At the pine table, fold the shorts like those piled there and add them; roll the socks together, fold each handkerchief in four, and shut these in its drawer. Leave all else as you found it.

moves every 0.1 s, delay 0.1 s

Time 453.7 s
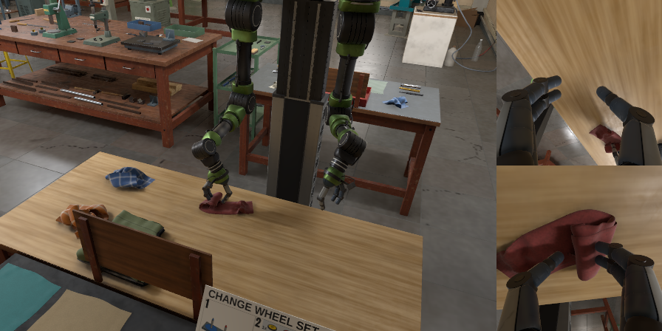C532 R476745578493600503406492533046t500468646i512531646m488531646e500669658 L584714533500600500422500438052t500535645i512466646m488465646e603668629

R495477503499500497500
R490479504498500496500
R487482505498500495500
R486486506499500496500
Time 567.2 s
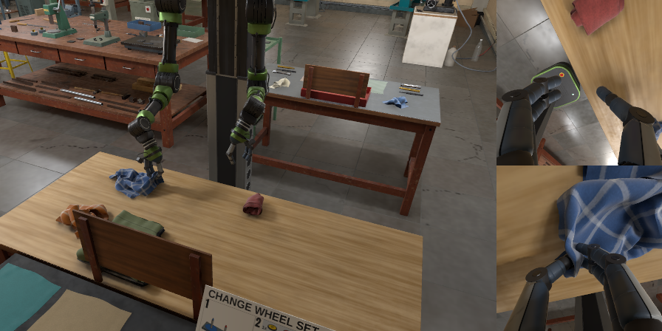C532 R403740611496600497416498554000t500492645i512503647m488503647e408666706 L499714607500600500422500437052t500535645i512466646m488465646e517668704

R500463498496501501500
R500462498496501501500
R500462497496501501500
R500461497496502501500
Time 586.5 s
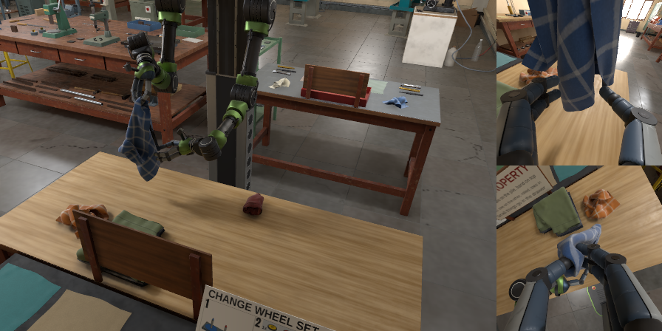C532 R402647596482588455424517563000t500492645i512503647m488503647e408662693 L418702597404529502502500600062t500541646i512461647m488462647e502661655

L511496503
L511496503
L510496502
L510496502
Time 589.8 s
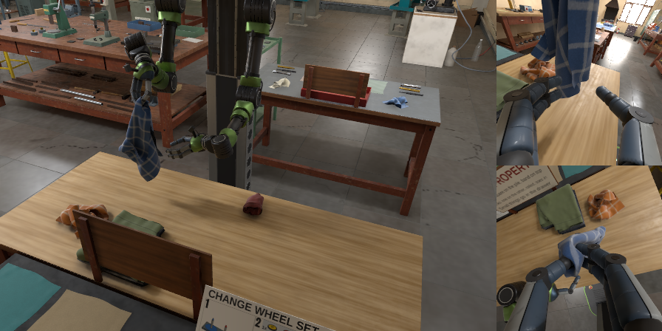C532 R402647595487588454417516553000t500492645i512503647m488503647e406661692 L428699599404528504501491600048t500533645i512468647m488468647e507664660

R501499497500489500500 L497501503508498500500t500497499i500503499m500503499
R501499497500489500500 L497501504508498499500t500501501i500500501m500499500
R501499498500489500500 L497501504508498499500i500497501
R502500498500489500500 L497501504508499500500
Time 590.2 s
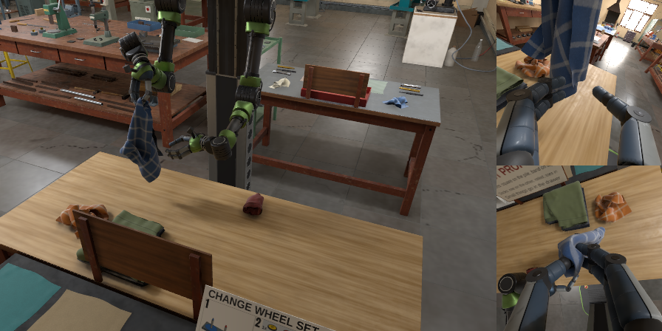C532 R402647594494588452411516542000t500493645i512503647m488503647e404660690 L427700600404529504499482598043t500530645i512471647m488470646e507664659

R502499498500490500500 L498501503508499500500
R502499497500490500500 L498501503507499500500
R501499498500491500500 L498501503507498500500
R501499499500492500500 L498501503506499500500
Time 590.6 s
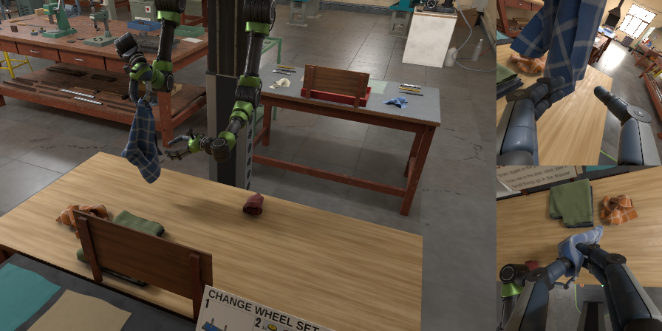C532 R403647592499588452406516531000t500493645i512503647m488503647e403658687 L426700600404529506498473596044t500531645i512470647m488470646e506664659

R501499500500494500500 L498501503504499500500
R501499500
hold
L500499501
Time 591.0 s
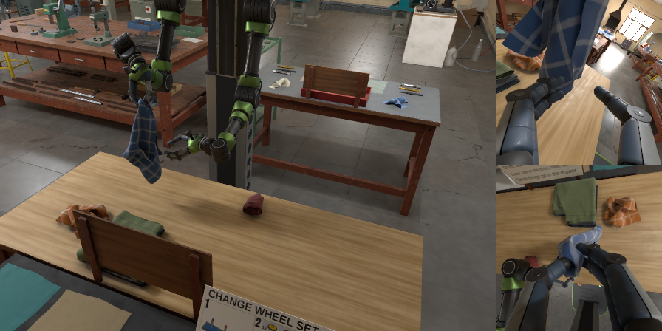C532 R403647592502588452405516526000t500493645i512503647m488503647e402658686 L426701601404528506497469595044t500531645i512470647m488470646e506664659

hold
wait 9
L497500501
L494501502
L489502502
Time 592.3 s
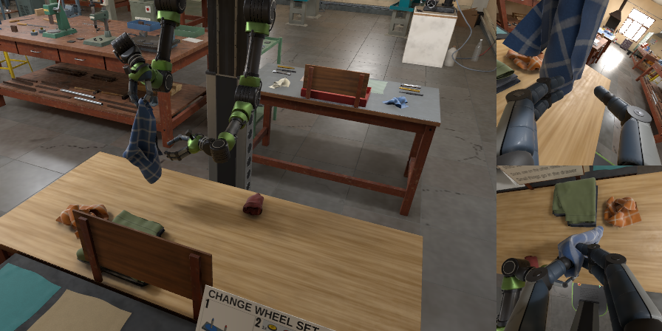C532 R403647592502588452405516526000t500493645i512503647m488503647e402658686 L425701601404528506497469595044t500531645i512470647m488470646e506663659

L486503503
L484503503
L483504503
L482504503
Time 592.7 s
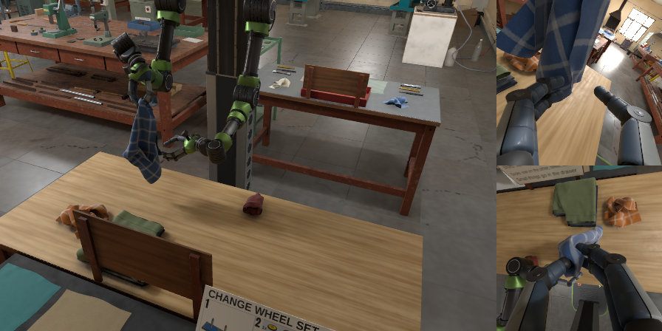C532 R403647592502588452405516526000t500493645i512503647m488503647e402658686 L420702601404528506497469595044t500531645i512470647m488470646e504663657

L483504503
L486503503
L489502502
hold
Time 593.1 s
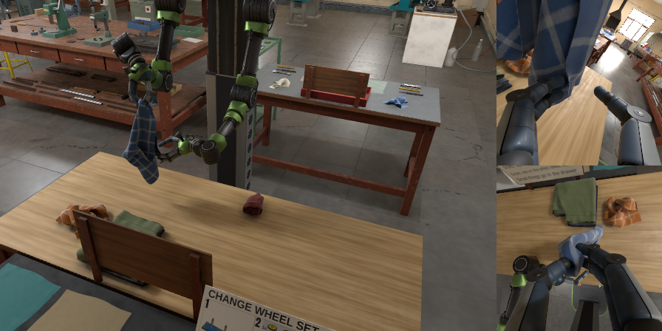C532 R403647592502588452405516526000t500493645i512503647m488503647e402658686 L415704602404528506497469595044t500531645i512470647m488470646e501662656

L497500502
hold
hold
hold
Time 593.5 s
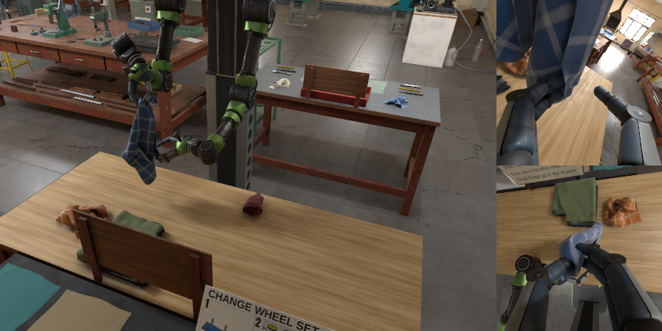C532 R403647592502588452405516526000t500493645i512503647m488503647e402658686 L413704602404528506497469595044t500531645i512470647m488470646e501661656

hold
hold
hold
hold
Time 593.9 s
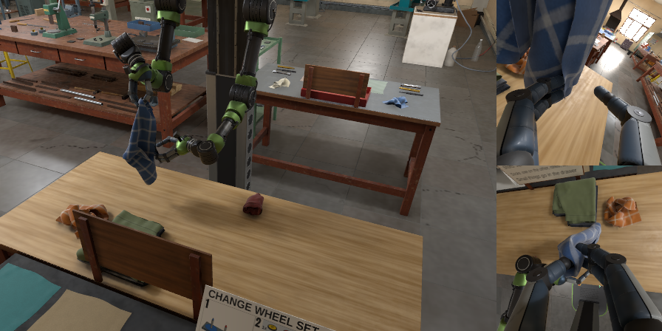C532 R403647592502588452405516526000t500493645i512503647m488503647e402658686 L413704602404528506497469595044t500531645i512470647m488470646e501661656

L500499500t500497500i500503500m500502500
L500500499t500495500i500505500m500504500
L501500499t500495500i500505500
L501500499t500495500i500505500m500504500
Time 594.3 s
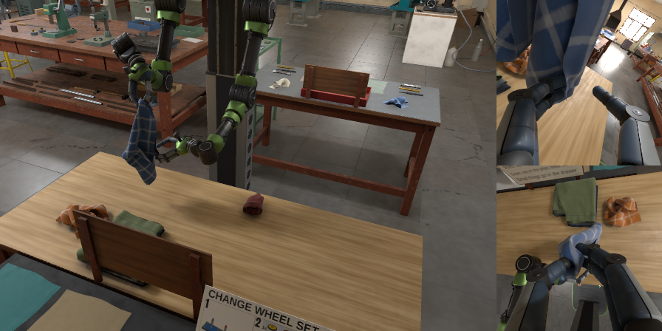C532 R403647592502588452405516526000t500493645i512503647m488503647e402658686 L413704602404528506497469595037t500527645i512474647m488472646e501661655

L501500499t500495500i500505500m500504500
L500500499t500495500i500505500m500504500
L500500499t500495500i500505500m500504500
L500500499t500495500i500505500m500504500
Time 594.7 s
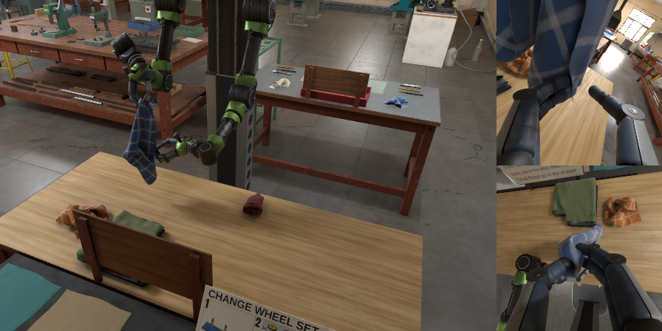C532 R403647592502588452405516526000t500493645i512503647m488503647e402658686 L413705601404528506497469595026t500521645i512479647m488477646e500661654

L500500499t500495500i500505500m500504500
L501500499t500495500i500505500m500504501
L501500499t500495500i500505500m500504501
L501501499t500495500i500505500m500504500
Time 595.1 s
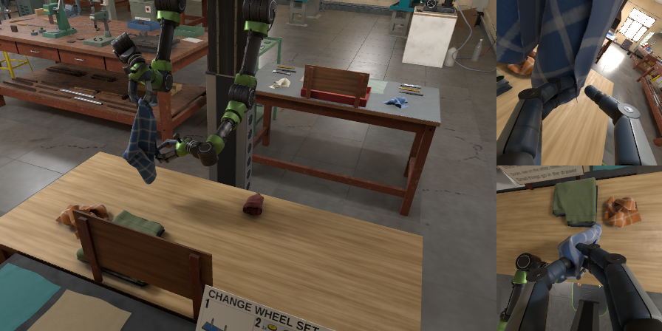C532 R403647592502588452405516526000t500493645i512503647m488503647e402658686 L413705600404528506497469595015t500515645i512485647m488481647e500660653

L500501499t500495500i500505500m500506500
L500500499t500495500i500505500m500506500
Lt500495500i500505500m500505500
Lt500495500i500505500m500506500
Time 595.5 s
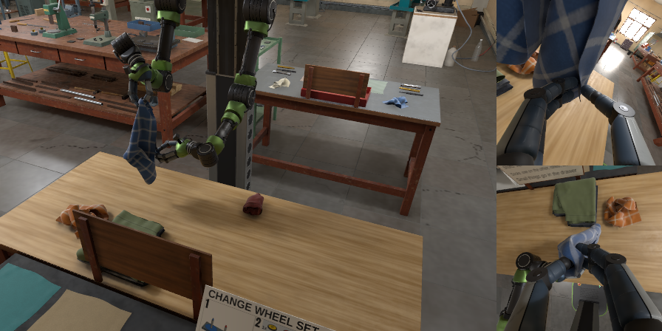C532 R403647592502588452405516526000t500493645i512503647m488503647e402658686 L413705600404528506497469595004t500509646i512490647m488487647e500660652

Lt500495500i500506500m500506500
Lt500495500i500506500m500506500
Lt500495500i500506500m500506500
Li500506499m500506499
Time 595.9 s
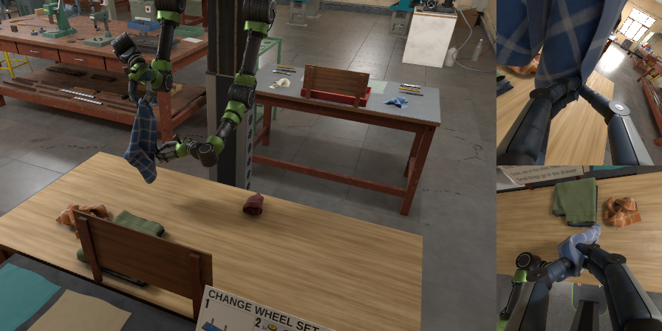C532 R403647592502588452405516526000t500493645i512503647m488503647e402658686 L413705600404528506497469595000t500506647i512494648m488493648e500660652

Lt500498499m500507499
Lt500490496i500509496m500507497
Lt500480489i500517492m500515493
Lt500470481i500525486m500522487
Lt500469479i500526485m500524486
